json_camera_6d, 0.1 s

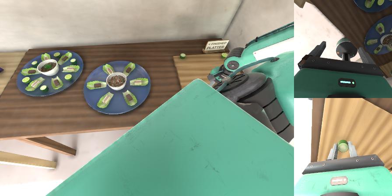R 351 -42 694, 0 53 85, -58 -69 43, 34. L -513 -37 366, 0 53 85, 76 -55 34, 110. Head -40 58. Camera 642, 0 -53 -85
{"right": {"position": [0.351, -0.042, 0.694], "rotation": [-0.813, 0.494, -0.308, -0.582, -0.692, 0.427], "gripper": 0.034}, "left": {"position": [-0.513, -0.037, 0.366], "rotation": [-0.644, -0.648, 0.406, 0.765, -0.546, 0.342], "gripper": 0.110}, "head": [-0.700, 1.011]}

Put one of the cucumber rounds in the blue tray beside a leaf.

{"right": {"position": [0.298, -0.044, 0.681], "rotation": [-0.819, 0.489, -0.300, -0.574, -0.699, 0.426], "gripper": 0.033}, "left": {"position": [-0.514, -0.037, 0.366], "rotation": [-0.644, -0.648, 0.406, 0.765, -0.547, 0.341], "gripper": 0.110}, "head": [-0.699, 1.011]}
